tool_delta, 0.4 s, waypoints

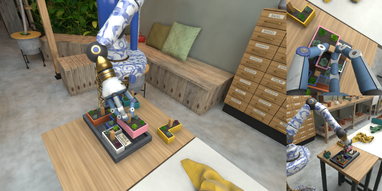R -41 402 441, 44 77 -46, -77 6 -64, 6, tips 0 -21 146, 6 2 146, -4 3 146. Base. Camera 522, 3 57 82, 100 -5 0

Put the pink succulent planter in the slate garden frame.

R488500515500503502512t500523488i473486477m527484476 B500500500
